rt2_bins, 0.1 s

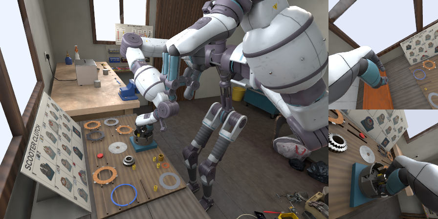R 554 -32 76, -20 -36 -91, 75 -65 9, 2, tips 22 42 153, 24 72 155, 9 55 79. L 707 439 507, 0 0 -100, -100 0 0, 10, tips 21 -36 153, 23 -79 155, 9 -54 93. Base. Camera 953 734 647, -51 -74 -44, -84 53 8

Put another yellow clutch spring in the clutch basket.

0 128 128 128 128 128 128 251 128 128 128 128 128 128 128 128 128 128 128 128 128 128 128 233 128 128 128 128 128 128 128 128 128 128 128 128
